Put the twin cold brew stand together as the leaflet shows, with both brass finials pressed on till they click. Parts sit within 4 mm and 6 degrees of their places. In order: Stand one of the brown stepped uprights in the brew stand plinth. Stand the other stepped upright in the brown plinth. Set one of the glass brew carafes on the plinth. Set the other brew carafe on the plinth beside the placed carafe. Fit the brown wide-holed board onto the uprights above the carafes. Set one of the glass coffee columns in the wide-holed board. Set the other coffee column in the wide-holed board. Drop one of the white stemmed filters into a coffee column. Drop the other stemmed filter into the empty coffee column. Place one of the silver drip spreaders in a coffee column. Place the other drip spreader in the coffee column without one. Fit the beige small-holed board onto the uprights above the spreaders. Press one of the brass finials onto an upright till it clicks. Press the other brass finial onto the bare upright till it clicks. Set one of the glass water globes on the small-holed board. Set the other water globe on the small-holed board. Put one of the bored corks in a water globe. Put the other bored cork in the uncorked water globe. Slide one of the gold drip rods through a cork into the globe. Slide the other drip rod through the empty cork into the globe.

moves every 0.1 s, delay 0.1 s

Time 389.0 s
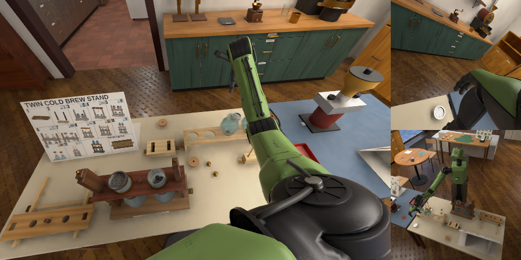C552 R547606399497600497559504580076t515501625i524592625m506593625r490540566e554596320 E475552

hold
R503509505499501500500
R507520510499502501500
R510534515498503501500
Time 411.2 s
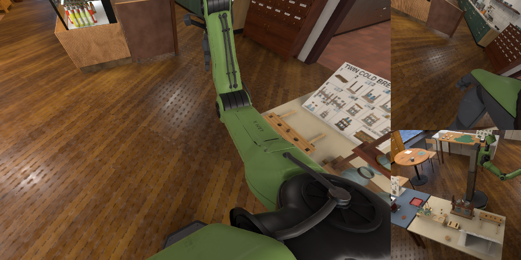C552 R512579399501599486507514599096t515488623i524606624m507606626r490540566e528577331 E475552

B501502433
B501502443
B501502455
R499500500 B501502467
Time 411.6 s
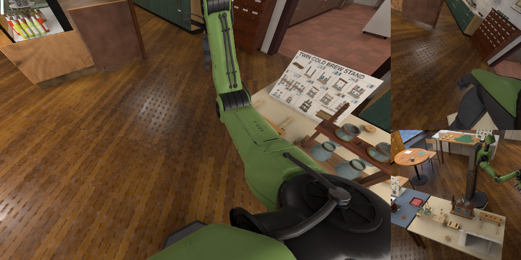C552 R512579399500599486507514599096t515488623i524606624m507606626r490540566e528577331 E475552

R498500500 B501502480
hold
R498501500
hold
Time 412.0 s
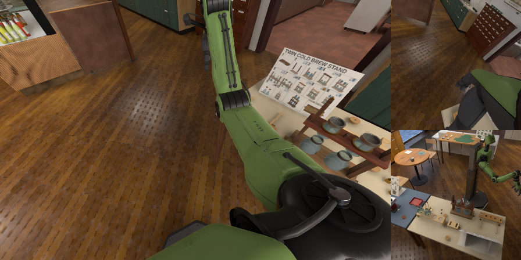C552 R512579399500599486506514599096t515488623i524606624m507606626r490540566e528577331 E475552

R500500499
hold
hold
hold
B500500500
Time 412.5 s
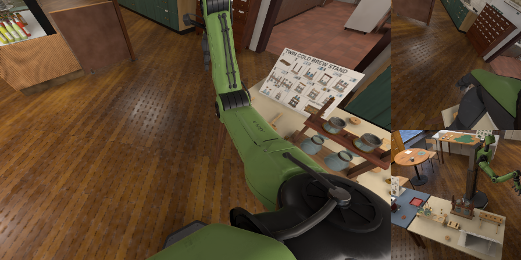C552 R512579398500599486506514599096t515488623i524606624m507606626r490540566e528577331 E475552

hold
hold
hold
R506510503500504500500
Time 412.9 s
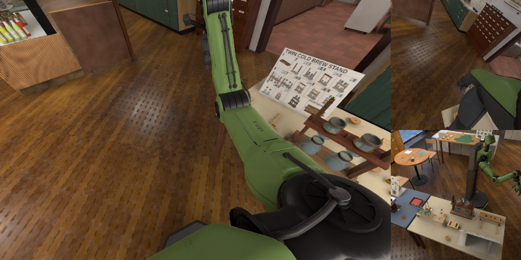C552 R512579399500599486507514599096t515488623i524606624m507606626r490540566e528577331 E475552

R514522507499508500500
R524536511499512500500
R532545513500515500500
R536550512500517500500
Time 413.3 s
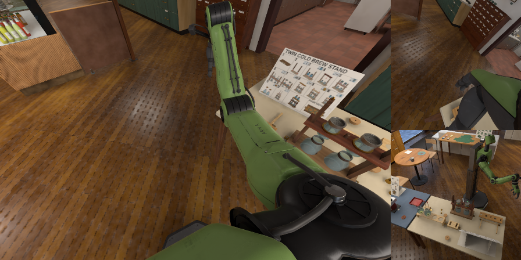C552 R521592403498599485522515596096t515488623i524606624m507606626r490540566e534583329 E475552

R539550510500518500500
R541549507501517499500
R543549505502516499500
R544547502502516498500
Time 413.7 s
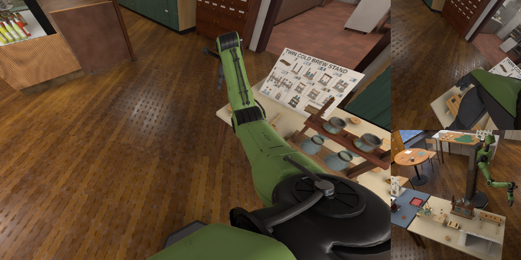C552 R537613406495599487545514588096t515488623i524606624m507606626r490540566e544591324 E475552

R546546499502516498500
R547544497503515498500
R548543495504514497500
R550542493504514497500
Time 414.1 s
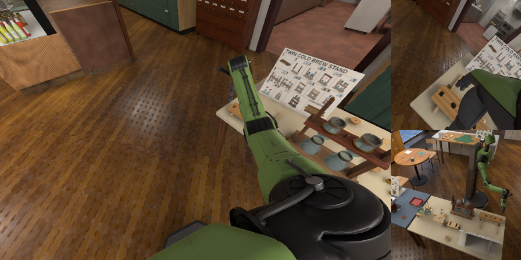C552 R557632406496600492564509576096t515488623i524606624m507606626r490540566e555597319 E475552

R550540491504513497500
R548537490504512497500
R544534489504510497500
R533528491503506497500
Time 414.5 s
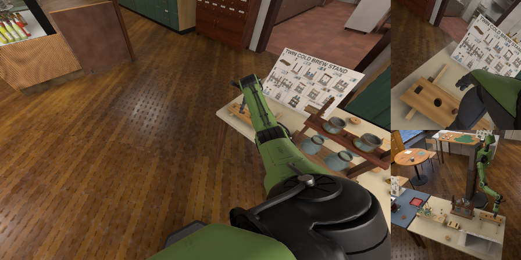C552 R579650402499600498577502563096t515488623i524606624m507606626r490540566e564601313 E475552

R521520493502503498500
R509510496
R503504498
hold
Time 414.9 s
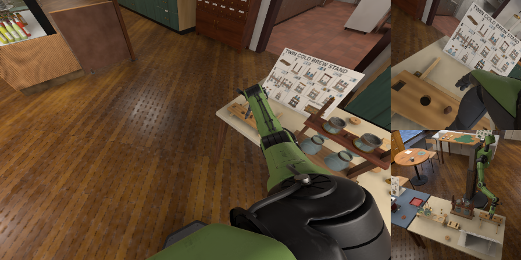C552 R583654401500600499578500562096t515488623i524606624m507606626r490540566e566602311 E475552

hold
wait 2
R499499500
R498499500
hold
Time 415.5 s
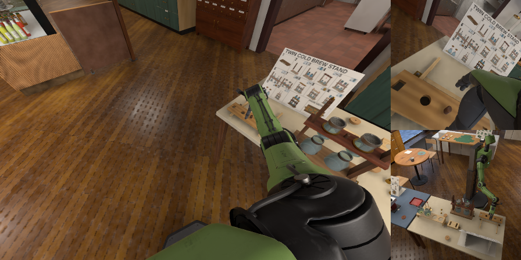C552 R582654401500600500578500562096t515488623i524606624m507606626r490540566e566602311 E475552

hold
hold
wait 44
R500507500501498500500
R500516500501496500500
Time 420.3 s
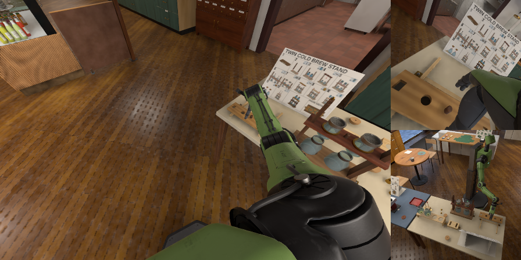C552 R582655401500600500578500563096t515488623i524606624m507606626r490540566e566603311 E475552

R500521500500495500500
R500520500500496500500
R499517500500496500500
R500512500500497500500
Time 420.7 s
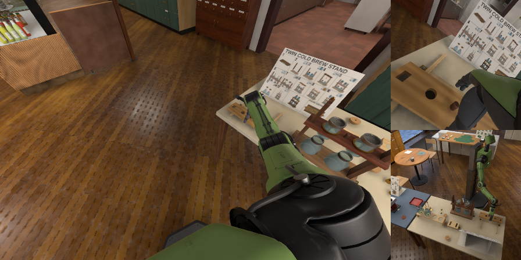C552 R582663401500600500573500568096t515488623i524606624m507606626r490540566e565604310 E475552

R500506500
hold
hold
hold
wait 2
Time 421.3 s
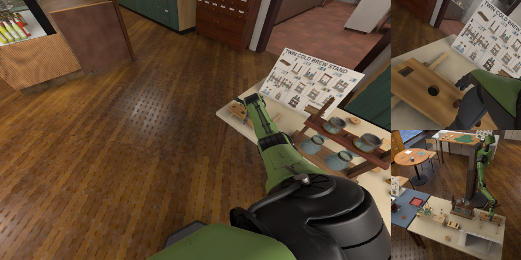C552 R582665401500600500573500569096t515488623i524606624m507606626r490540566e564604310 E475552

Rt501506502i497496502m497497500
Rt503515502i498494501m497487500
Ri498496501
Ri500504499m500491500
Rt501505499i500508497m500496499
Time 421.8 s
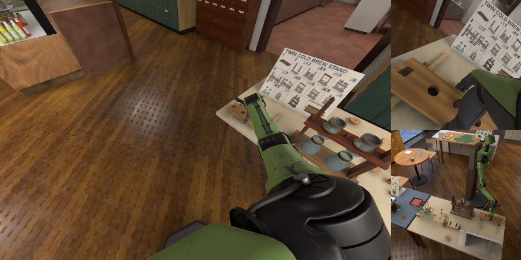C552 R582665401500600500573500569083t517499624i521599626m504595626r490540566e564604310 E475552

Rt501508499m500493499
Rt501509499m500490498
Rt500510500m500487499
Rt499510500m501483499
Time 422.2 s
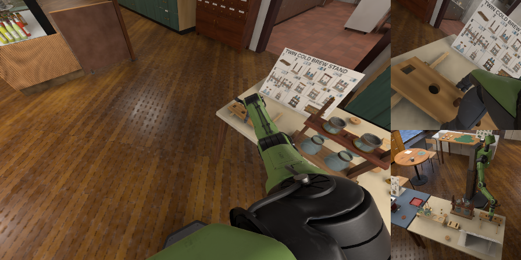C552 R582665401500600500573500569082t520502624i521602625m503596625r490540566e564604310 E475552

Rt497510501m501482499
hold
hold
R499493500500501500500
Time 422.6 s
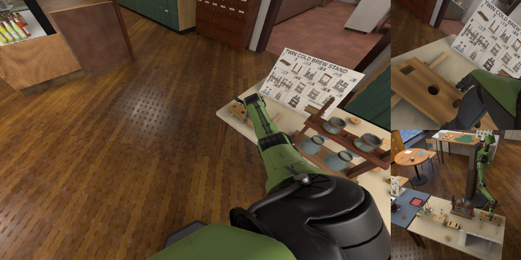C552 R582665401500600500573500569084t519499624i521602625m504592625r490540566e564604310 E475552

R500487500500503500500
R500483500500504500500
R500483500500504500500
R500489500
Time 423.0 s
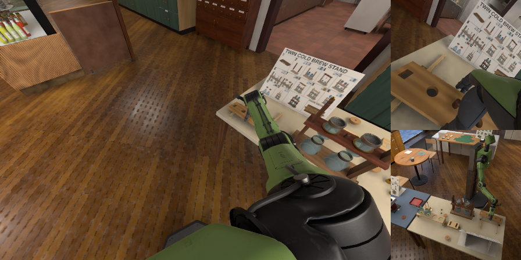C552 R582659401500600500576500565084t519499624i521602625m504592625r490540566e565603310 E475552

R500495500
hold
hold
R495490504
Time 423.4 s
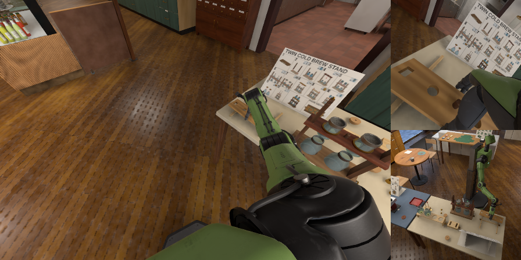C552 R582658401500600500576500565084t518499624i521602625m504592625r490540566e565603310 E475552

R489480509499498501500
R480470516499495501500
R473464521498492502500
R468459525498489502500
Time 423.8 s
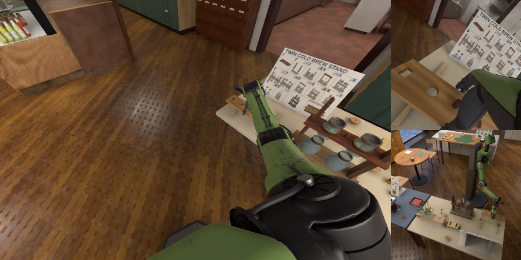C552 R575647407498600498572503569084t518499624i521602625m504592625r490540566e561599316 E475552

R466457525499488502500
R466456524499487502500
R467455523500486502500
R467454521500486501500
